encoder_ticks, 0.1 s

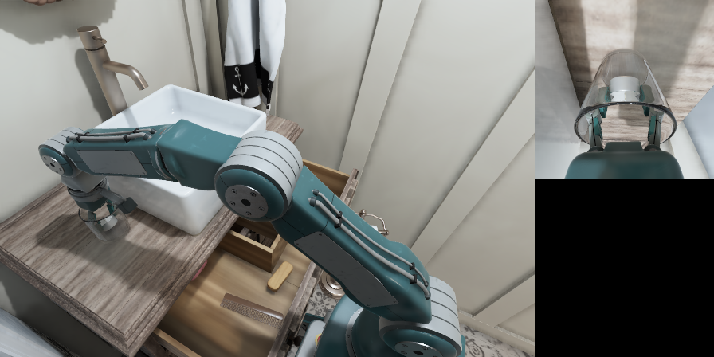R joints -11 44 61 1 69 -1, 664 123 283, 9 2 -100, -19 98 1, 37. Camera 159 283 803, 34 -62 -70, -87 -50 2
1927,2553,2743,2054,2837,2040,37

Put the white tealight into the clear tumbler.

1928,2554,2752,2054,2827,2039,27
